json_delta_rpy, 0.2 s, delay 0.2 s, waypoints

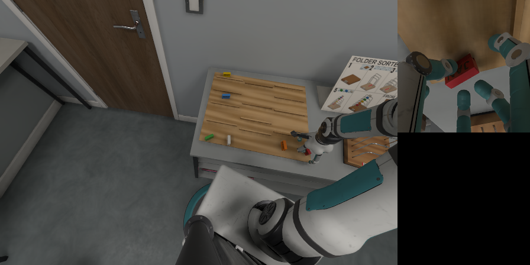R 473 -117 42, 16 -20 -97, 62 -74 26, 31, tips 0 -26 146, 56 -18 152, 13 18 146, -13 18 146, -55 -18 152. Base. Camera -5 216 765, 37 21 -90, 49 -87 0

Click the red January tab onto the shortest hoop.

{"arm": {"position": {"x": 0.2, "y": 0.0, "z": -4.8}, "rotation": {"roll": 0.6, "pitch": 0.0, "yaw": -0.8}, "grip": 0.19, "thumb": {"thumb_x": 0.0, "thumb_y": -0.2, "thumb_z": 0.1}, "index": {"index_x": -9.9, "index_y": 3.7, "index_z": -3.0}, "middle": {"middle_x": 0.3, "middle_y": 0.2, "middle_z": -0.2}, "ring": {"ring_x": 0.6, "ring_y": 0.0, "ring_z": -0.4}, "little": {"little_x": 9.4, "little_y": 2.6, "little_z": -3.0}}, "base": {"forward": 0.2, "left": -0.2, "turn_left": 0.0}}
